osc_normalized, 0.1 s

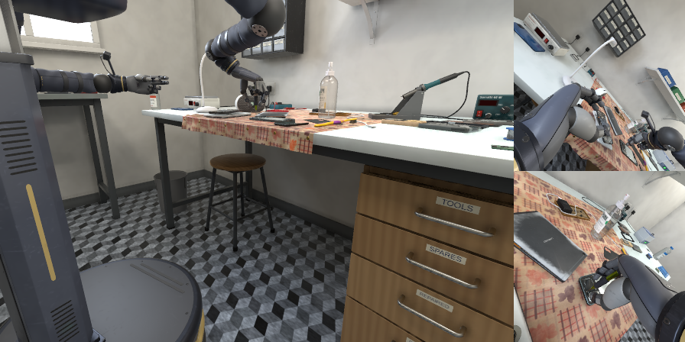R 558 -157 818, 9 -12 -99, 50 -85 15, 23, tips 15 28 124, 24 66 125, 6 66 125, -10 40 66, -22 39 60. L 470 230 904, 29 -96 0, -96 -29 0, 35, tips 15 -22 124, 24 -72 125, 6 -72 125, -10 -40 66, -22 -39 59. Base. Camera -283 -670 856, 82 49 -29, 52 -86 0

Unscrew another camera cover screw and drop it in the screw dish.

[0.000, 0.000, 0.000, 0.000, 0.000, 0.000, 0.52, 0.000, 0.000, 0.000, 0.000, 0.000, 0.000, 0.000, 0.000, 0.000, 0.000, 0.000, 0.000, 0.000, 0.000, 0.000, 0.000, 0.000, 0.000, 0.000, 0.000, 0.000, 0.28, 0.000, 0.000, 0.000, 0.000, 0.000, 0.000, 0.000, 0.000, 0.000, 0.000, 0.000, 0.000, 0.000, 0.000, 0.000, 0.000, 0.000, 0.000]
